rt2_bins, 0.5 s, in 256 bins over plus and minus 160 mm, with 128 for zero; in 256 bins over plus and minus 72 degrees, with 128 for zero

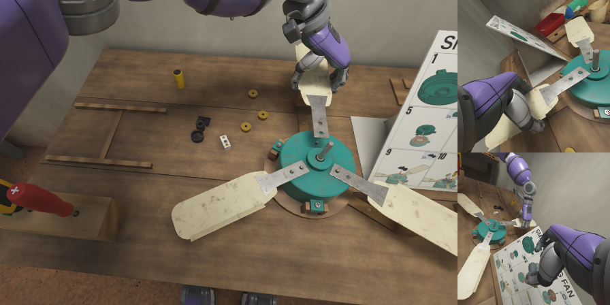R 364 -416 323, 0 -1 -100, 74 67 0, 16, tips 17 25 106, 17 69 108, 6 44 74, -10 40 66. L 532 -141 114, 2 9 -100, 0 100 9, 55, tips 15 -12 124, 20 -84 125, 4 -79 125, -12 -83 122. Base. Head 6 61. Camera 159 6 469, 48 5 -88, 10 -100 0

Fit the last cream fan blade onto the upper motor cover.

0 128 128 128 128 128 128 212 128 128 128 128 128 128 128 128 128 128 128 128 129 124 121 128 127 128 150 128 128 128 128 128 128 128 128 128 128 128 128 128 128 128 128 128
